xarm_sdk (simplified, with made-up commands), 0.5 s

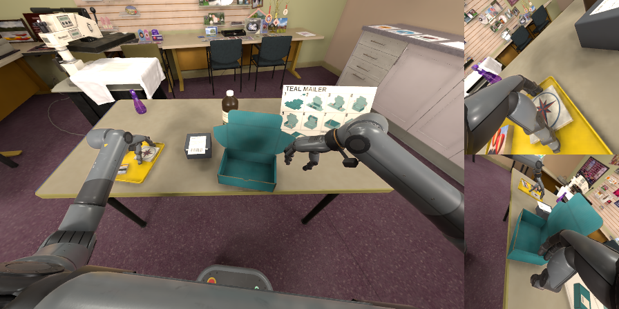R 490 -192 871, 1 0 -100, 46 89 0, 42, tips 17 18 123, 26 76 124, 6 76 125, -15 76 121. L 597 481 740, 3 0 -100, -100 6 -3, 96, tips 17 13 122, 29 -104 124, 6 -107 124, -13 -40 67. Base. Head 6 49. Camera 128 8 1309, 66 6 -75, 10 -100 0
right.set_servo_cartesian([490.2, -191.9, 870.5, 179.7, 0.2, 152.3])
right.set_gripper_position(369)
right.move_thumb(16.8, 17.8, 123.0)
right.move_index(26.2, 76.0, 124.4)
right.move_middle(5.6, 76.0, 124.9)
right.move_ring(-15.2, 76.1, 121.2)
left.set_servo_cartesian([596.7, 481.0, 740.0, -178.5, -0.1, -93.6])
left.set_gripper_position(850)
left.move_thumb(16.9, 12.7, 121.7)
left.move_index(28.8, -103.8, 124.2)
left.move_middle(5.6, -107.1, 124.5)
left.move_ring(-13.1, -40.2, 67.0)
base.move(0.0, 0.0, 0.0)
head.move(5.6, 48.7)

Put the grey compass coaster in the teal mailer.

right.set_servo_cartesian([490.2, -191.9, 870.6, 179.7, 0.2, 152.3])
right.set_gripper_position(372)
right.move_thumb(16.8, 17.4, 123.0)
right.move_index(26.1, 76.3, 124.3)
right.move_middle(5.6, 75.9, 124.9)
right.move_ring(-15.3, 75.7, 121.3)
left.set_servo_cartesian([597.7, 481.1, 740.8, -178.5, 0.0, -93.6])
left.set_gripper_position(787)
left.move_thumb(16.9, 4.7, 123.7)
left.move_index(28.9, -99.6, 125.0)
left.move_middle(5.6, -100.2, 124.4)
left.move_ring(-12.9, -40.3, 67.0)
head.move(5.4, 48.7)
